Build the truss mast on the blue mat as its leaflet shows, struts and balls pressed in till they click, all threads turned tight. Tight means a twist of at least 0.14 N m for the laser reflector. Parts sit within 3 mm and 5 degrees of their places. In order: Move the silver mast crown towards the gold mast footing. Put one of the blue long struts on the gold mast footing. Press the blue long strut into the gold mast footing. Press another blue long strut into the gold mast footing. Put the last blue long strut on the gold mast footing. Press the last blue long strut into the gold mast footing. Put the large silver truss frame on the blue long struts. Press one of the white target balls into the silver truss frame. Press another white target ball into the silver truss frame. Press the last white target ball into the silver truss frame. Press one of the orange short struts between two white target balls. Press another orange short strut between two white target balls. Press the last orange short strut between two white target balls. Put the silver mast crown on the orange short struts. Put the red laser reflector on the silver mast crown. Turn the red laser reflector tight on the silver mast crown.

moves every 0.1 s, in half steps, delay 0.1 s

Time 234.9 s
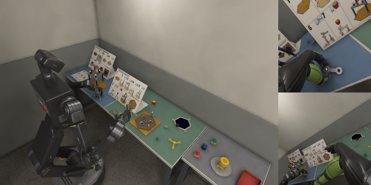C538 R477690444453530583587500549096t515488623i521606624m504606625r487607622l472604602e434737385 L409780582498600499435498424019t515472624i524437626m507438625r490460566l479461560e317739563

Lt501490497i499506498m500503498r500500497l500500497
Lt501491498i500505499l501500497
L500488500r500500497
L500468500i499505499r500500497l501499498
L498450502l500500498
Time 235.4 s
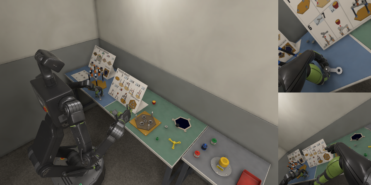C538 R477690444453530583587500549096t515488623i521606624m504606625r487607622l472604602e434737385 L409778582498600499435498424018t515471624i524438626m506438625r490460563l479461557e318739564

L496444506500502500500r500500497l500500498
L495436516500512500500t501491498m500504499r500500497l500500498
L490426527500524500500t501490498i499506498l500499498
L487416537500532500500t501489497m499505498r500499498l500499498
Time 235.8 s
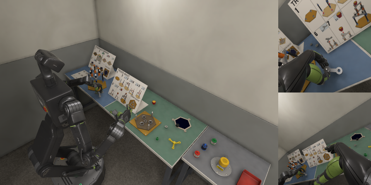C538 R477690444453530583587500549096t515488623i521606624m504606625r487607622l472604602e434737385 L409766584498600499430498428017t515470624i524438626m507438625r491460559l479460554e317733569

L485412541500536500500i499507498r499499498l500499498
L484408543500538500500e478436542
L484408545500540498500r499499499l500499499
L484408545500538498500
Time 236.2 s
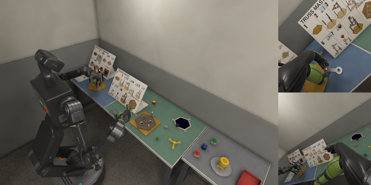C538 R477690444453530583587500549096t515488623i521606624m504606625r487607622l472604602e434737385 L406747593498600500414498449017t515470624i524438626m506439625r490459557l478459552e313720578

L484408543500538500500
L484408545500538500500r500499499
L484410549500538500500
L481416555500538500500
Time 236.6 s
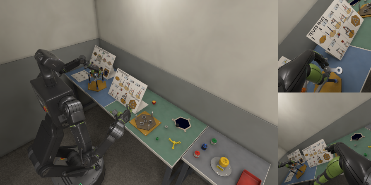C538 R477690444453530583587500549096t515488623i521606624m504606625r487607622l472604602e434737385 L403727603499600500403499475017t515470624i524438626m506439625r490458556l478458551e315710584

L479424564500540500500
L476436574500540500500
L475446582500538500500
L475454582500536500500
